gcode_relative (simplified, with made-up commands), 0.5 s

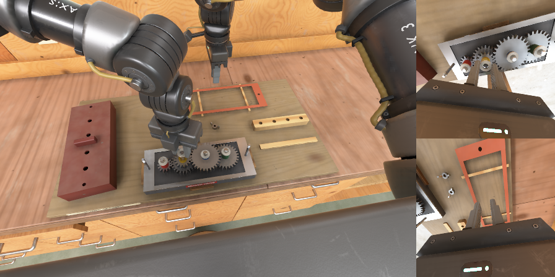R 633 -119 145, 0 0 -100, 100 0 0, 21. L 377 20 122, 0 0 -100, -45 -89 0, 25. Base. Head -9 57. Camera 120 -11 563, 54 -9 -84, -16 -99 0

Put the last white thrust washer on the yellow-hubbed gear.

T2 G91 G1 X-2.6 Y0.5 Z-9.1 A0.0 B0.0 C0.0 S0.0
